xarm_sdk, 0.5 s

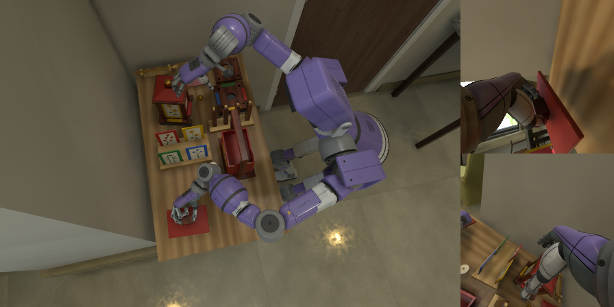R 537 -195 1145, 0 0 -100, 100 0 0, 96, tips 15 -12 123, 21 106 124, 4 106 125, -13 107 122. L 661 189 859, 9 78 -62, -99 12 1, 33, tips 16 -22 124, 23 -70 125, 5 -69 125, -10 -40 58. Base. Camera 552 355 1997, -10 -33 -94, -98 21 3
right.set_servo_cartesian([537.5, -195.5, 1144.7, 180.0, 0.0, 90.0])
right.set_gripper_position(850)
right.move_thumb(14.9, -12.0, 123.1)
right.move_index(21.1, 105.6, 124.2)
right.move_middle(3.9, 106.3, 125.3)
right.move_ring(-12.6, 106.7, 121.6)
left.set_servo_cartesian([661.2, 188.7, 858.6, 179.4, 51.6, -97.7])
left.set_gripper_position(289)
left.move_thumb(15.9, -21.7, 124.2)
left.move_index(22.8, -69.6, 125.3)
left.move_middle(5.4, -69.0, 125.3)
left.move_ring(-10.0, -40.4, 58.4)
base.move(0.0, 0.0, 0.0)

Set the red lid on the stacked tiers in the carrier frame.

right.set_servo_cartesian([537.2, -195.5, 1145.0, 179.9, 0.0, 90.0])
left.set_servo_cartesian([593.9, 221.3, 919.7, 178.6, 48.7, -120.3])
left.set_gripper_position(159)
left.move_thumb(16.9, -52.7, 113.2)
left.move_index(21.3, -52.9, 120.3)
left.move_middle(5.1, -52.3, 119.0)
left.move_ring(-10.0, -41.2, 57.1)
base.move(-0.1, 0.0, 0.0)
